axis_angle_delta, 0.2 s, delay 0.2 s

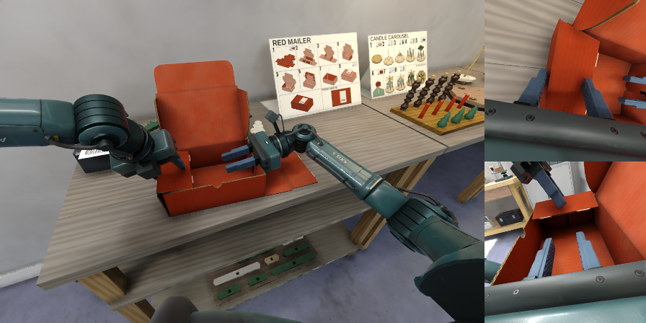R 507 -101 68, -2 99 -17, 100 2 2, 34. L 503 45 83, 44 -24 -87, -2 -97 26, 54. Base. Camera 109 -23 408, 74 -21 -64, -28 -96 0

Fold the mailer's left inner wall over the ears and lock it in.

right position: -0.2 0.1 -1.3; rotation: 0.75 0.60 0.27 1.8; gripper: 3.5
left position: 0.1 -0.6 -2.1; rotation: 1.00 0.00 -0.01 10.6; gripper: 5.0
base: 0.0 0.0 0.0
